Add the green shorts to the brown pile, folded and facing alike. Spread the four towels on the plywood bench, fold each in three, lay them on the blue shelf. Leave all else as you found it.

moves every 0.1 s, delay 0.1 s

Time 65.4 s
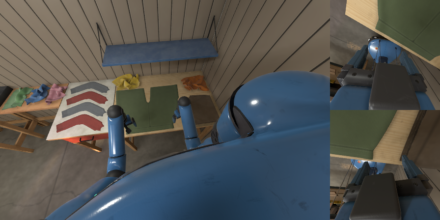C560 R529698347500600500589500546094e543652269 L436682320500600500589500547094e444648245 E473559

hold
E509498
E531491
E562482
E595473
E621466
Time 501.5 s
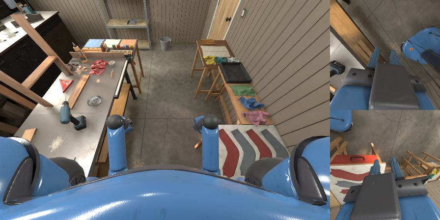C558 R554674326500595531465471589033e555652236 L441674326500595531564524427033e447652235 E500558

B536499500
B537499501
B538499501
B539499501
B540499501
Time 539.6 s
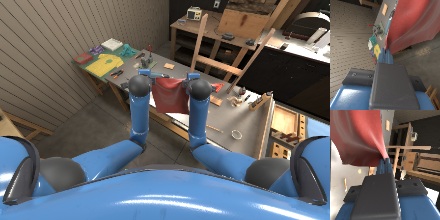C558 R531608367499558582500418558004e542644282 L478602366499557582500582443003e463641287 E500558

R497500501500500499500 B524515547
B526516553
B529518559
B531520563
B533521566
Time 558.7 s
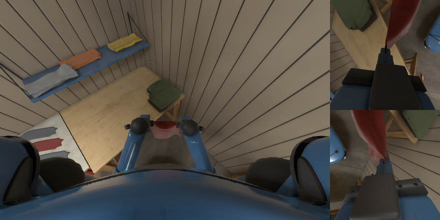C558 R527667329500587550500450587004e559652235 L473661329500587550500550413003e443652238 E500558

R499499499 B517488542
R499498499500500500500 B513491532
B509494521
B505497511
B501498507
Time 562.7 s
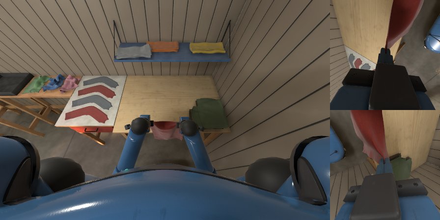C558 R528667329500587550500450587004e560652235 L473661329500587550500550413003e443652238 E500558

B504500500
B510500500
B517500500
B523500500
B528500500
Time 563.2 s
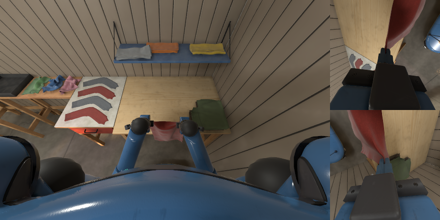C558 R528667329500586550500450586004e560652238 L473661329500586550500550414003e443652241 E500558

B533500500
B536500499
B538500499
B539500500
B540500500
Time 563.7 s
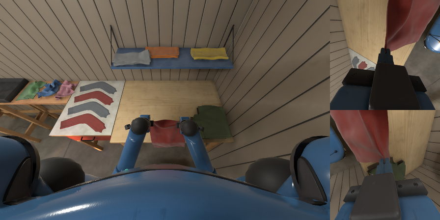C558 R528667329500587550500450587004e560652238 L473661329500587550500550413003e443652240 E500558

B539500500
B537500500
B534500500
B530500499
B525500499
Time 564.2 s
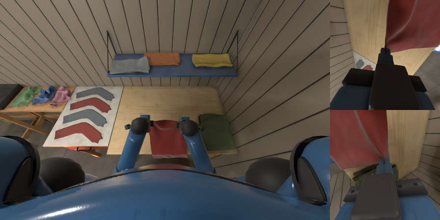C558 R528667329500587550500450587004e560651236 L473661328500587550500550413003e443652239 E500558

B519500500
B514500500
B507500500
hold
hold
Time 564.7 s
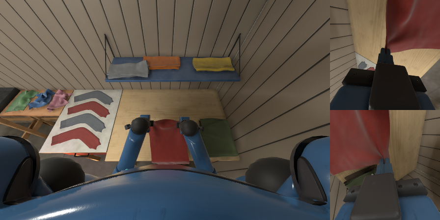C558 R528667328500587550500450587004e560651234 L473662328500587550500550413003e443652237 E500558

hold
hold
hold
hold
hold
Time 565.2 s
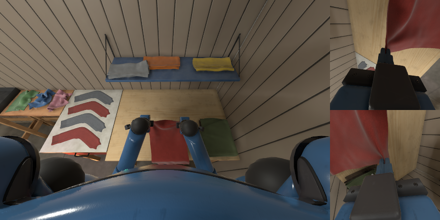C558 R528667329500587550500450587004e560652235 L473661329500587550500550413003e443652238 E500558

hold
hold
hold
hold
R500503505499500500500 L500503506499500500500
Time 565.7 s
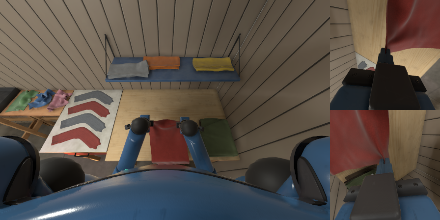C558 R528667329500587550500450587004e560652236 L473661329500587550500550413003e443652238 E500558

R500506510498500500500 L500507511498500500500
R500510516496499500500 L500512518496500500500
R500513520495499500500 L500514523495500500500
R500514521495500500500 L500515525495499500500
R500514521495500500500 L500515524496499500500
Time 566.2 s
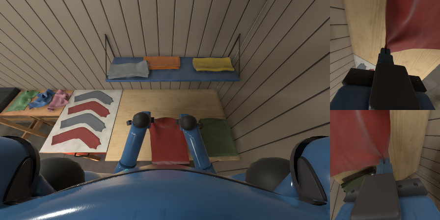C558 R528672337499590544499456590004e555652244 L473667338500590544500544410003e447652248 E500558

R500513521495500500500 L499515523496500500500
R500514520495500499500 L500516523495500500500
R500515520495500499500 L500517523495500500500
R500515520495500500500 L500517522495500500500
R500516520495500501500 L500518522494500500500
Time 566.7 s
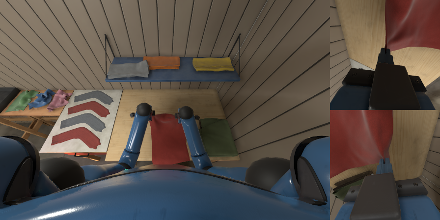C558 R527680348500593536499464593004e551652257 L473676351499593536500536407003e451651260 E500558

R500517519494500500500 L500518521494500500500
R500517519494500500500 L500518520494500500500
R500517518494500500500 L500519520494500500500
R500518518494499500500 L500520520494500500500
R500518518494499500500 L500520519494500499500
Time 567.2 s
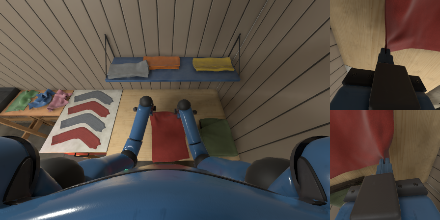C558 R527691360500597524499476597004e548649270 L473688364499597523500523403003e454647274 E500558

R500518517494500500500 L501520519494500499500
R500518516493500500500 L501520518494500500500
R500519515493500500500 L500521518493500500500
R500519515493500500500 L499522517492500500500
R500519514492500500500 L500523515492500500500
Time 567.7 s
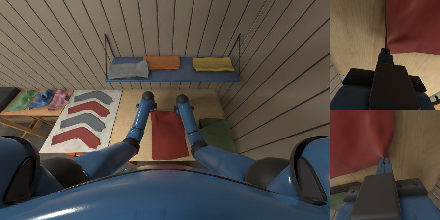C558 R527701368500599512499488599004e545643285 L473699373500599512500512401003e456640290 E500558

R500519512492500500500 L500523513493500500500
R500516508494500500500 L500519509494500500500
R500511505496500500500 L500513505496500500500
R500505502 L500506502498500500500
R500500500499500500500
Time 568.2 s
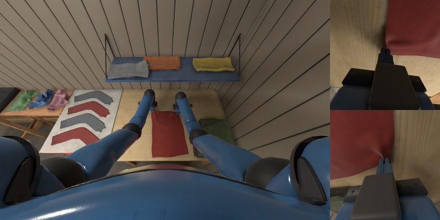C558 R527710373500600501499499600004e544637296 L473710378500600500500500400003e458632302 E500558

hold
L500500499
hold
L500500500
R500500500500501500510 L500499500500500500510
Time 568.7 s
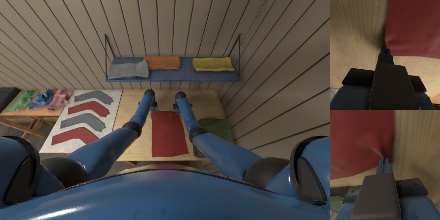C558 R527710373500600500499500600004e544636296 L473710378500600500500500400003e458632302 E500558

R500500500500501500506 L500499500500500500507
R499500499500500500516 L500500500499500500517
hold
R500500500499500500523 L500500500500500500517
R500500500
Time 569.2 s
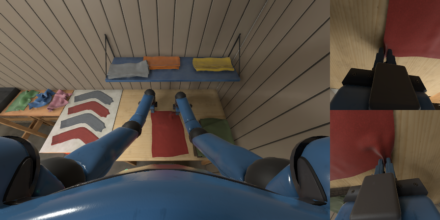C558 R527710373500600500500500600010e544636296 L473710379500600500500500400026e458631303 E500558

hold
L500500500
hold
hold
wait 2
R500501505503500501500 L500501502502500501500
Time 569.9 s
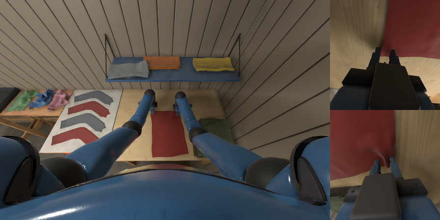C558 R527710373500600500500500600030e544636296 L473710379500600500500500400030e458631303 E500558

R500503512505500501500 L500503506505500501500
R500503518507500500500 L500503511507500500500
R500502524508500500500 L499502515508500500500
R499501526508500500500 L499501516507500500500
R499499526507500500500 L499500517507500500500
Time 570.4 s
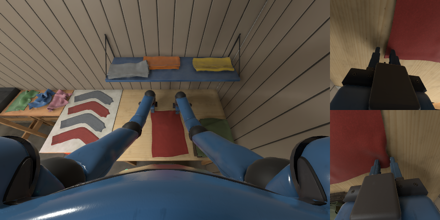C558 R527712384499599512500488599030e543633301 L472712385499599512500512401030e458631303 E500558

R499495525507500500500 L499496517507500500500
R499491522507500500500 L499492513506500500500
R500486511505500500500 L499485506506500500500
R500481500504500500500 L500481496504500500500
R501482489 L501482486
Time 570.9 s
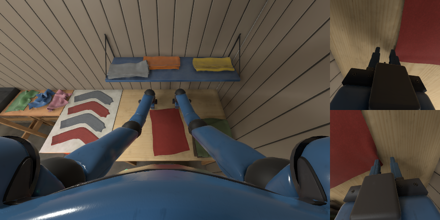C558 R527707392499598521500479598030e543632302 L472707390499598522500522402030e457634299 E500558

R502486482 L501486481500500500503
R503489479499500500500 L502489478
R503491480498500500500 L502491478499500500500
R502493484 L502493482498500500500
R501495488 L501495488
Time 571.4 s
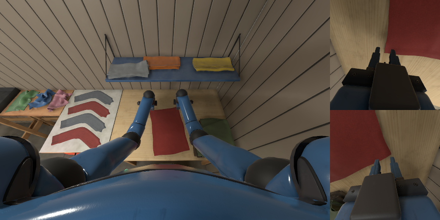C558 R528700383499598522500478598030e545640291 L473700380499598522500522402033e456641288 E500558

R500498493499500500500 L500497494
hold
hold
hold
hold
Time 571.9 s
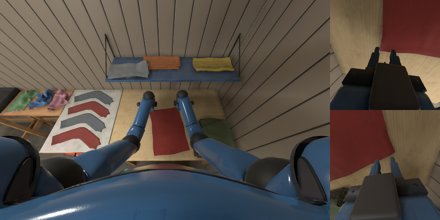C558 R528699381499598521500479598030e545640290 L473699377499598521500521402033e456642287 E500558

hold
R501499490499500500503 L501500489499499500500
R502499479499499500500 L502500478499498500500
R504499467498498500500 L504500466498498500500
R505499459497497499500 L505499456497498500500
